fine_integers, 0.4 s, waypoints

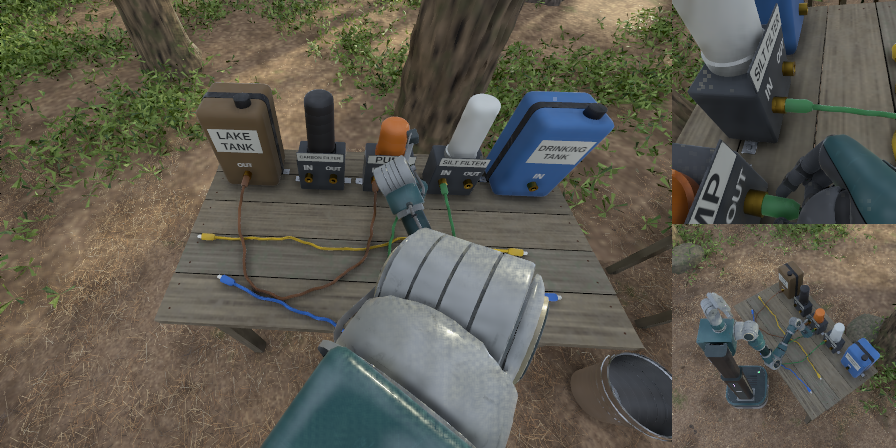R 260 -595 875, 55 -41 -73, -81 -46 -35, 6, tips 7 34 123, 15 66 127, 7 45 63, -10 43 56, -22 42 51. Base. Head -53 56. Camera 93 -62 1461, 34 -44 -83, -80 -60 0
25992,-59541,87452,23936,-16101,11414,602,697,3446,12290,1513,6565,12686,685,4530,6277,-1036,4286,5590,-2188,4163,5093,0,0,0,-9244,9756

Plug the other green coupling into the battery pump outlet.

25942,-59415,87435,23953,-16068,11455,1752,1261,2539,12400,1483,7187,12547,636,4408,6848,-1034,4122,6169,-2141,4003,5565,-40,32,-14,-9240,9755
